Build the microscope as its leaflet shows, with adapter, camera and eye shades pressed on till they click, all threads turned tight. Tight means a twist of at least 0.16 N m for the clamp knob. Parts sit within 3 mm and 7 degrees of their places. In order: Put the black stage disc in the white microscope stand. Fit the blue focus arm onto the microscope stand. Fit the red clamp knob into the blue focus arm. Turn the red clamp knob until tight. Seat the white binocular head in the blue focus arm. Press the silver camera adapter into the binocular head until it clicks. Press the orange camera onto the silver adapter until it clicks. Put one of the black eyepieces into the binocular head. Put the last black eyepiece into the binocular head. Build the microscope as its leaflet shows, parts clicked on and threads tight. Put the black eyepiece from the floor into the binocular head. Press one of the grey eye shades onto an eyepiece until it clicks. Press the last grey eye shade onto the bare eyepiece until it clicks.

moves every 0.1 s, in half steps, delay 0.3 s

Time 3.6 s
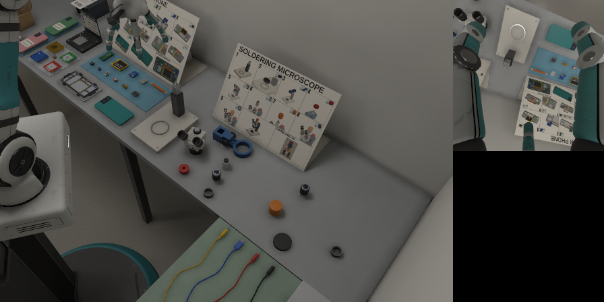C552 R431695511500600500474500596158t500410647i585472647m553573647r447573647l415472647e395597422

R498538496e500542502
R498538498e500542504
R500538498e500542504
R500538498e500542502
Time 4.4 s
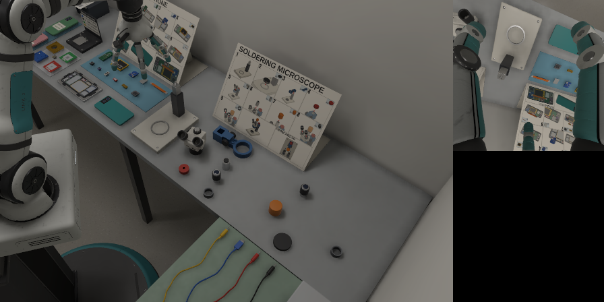C552 R431714511500600500474500596158t500410647i585472647m553573647r447573647l415472647e396615422

R500532498e500542502
R500524498e500538500
Re500522500
R498500498
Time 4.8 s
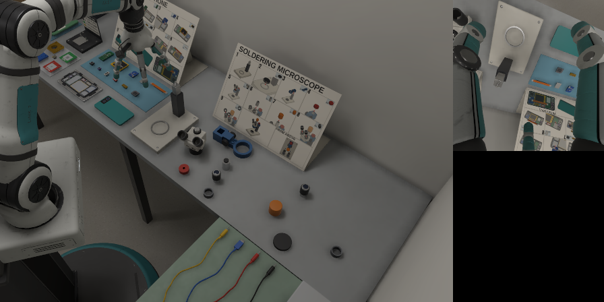C552 R431723511500600500474500596158t500410647i585472647m553573647r447573647l415472647e395624422

hold
hold
hold
R513504483t500501500i499500500l501500500
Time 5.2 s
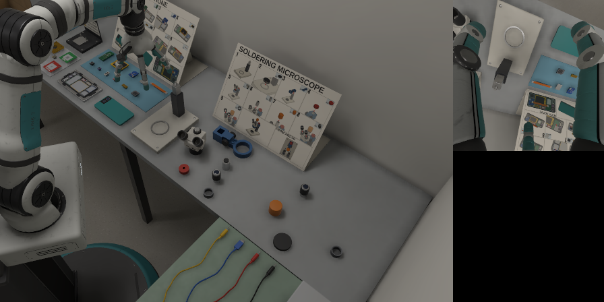C552 R431725511500600500474500596158t500410647i585472647m553573647r447573647l415472647e395629421

R528508466t500504500i496501500m498497500r502497500l504501500
R548514446500502500500t500507500i493502500m496494500r504494500l507502500
R565520429t500509500i491503500m494492500r506492500l509503500
R578524414500502500500t500510500i491503500m494491500r506492500l509503500
